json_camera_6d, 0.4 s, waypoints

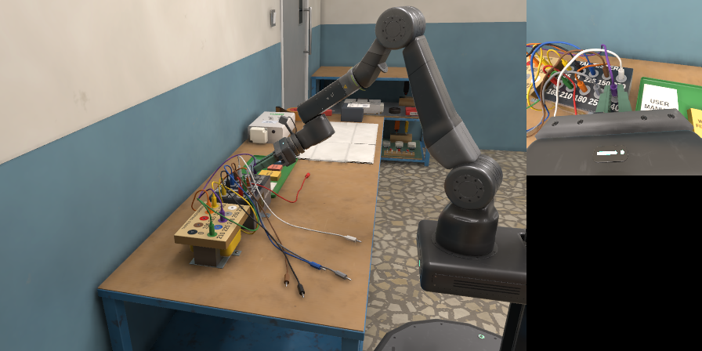R -16 -27 1388, -85 50 15, -5 -37 93, 11. Base. Camera 628, -3 -93 -38
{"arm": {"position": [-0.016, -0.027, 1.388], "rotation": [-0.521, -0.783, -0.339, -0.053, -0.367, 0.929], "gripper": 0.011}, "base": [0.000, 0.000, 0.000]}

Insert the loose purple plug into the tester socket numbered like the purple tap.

{"arm": {"position": [-0.016, -0.009, 1.395], "rotation": [-0.522, -0.783, -0.338, -0.054, -0.365, 0.930], "gripper": 0.000}, "base": [0.000, 0.000, 0.000]}
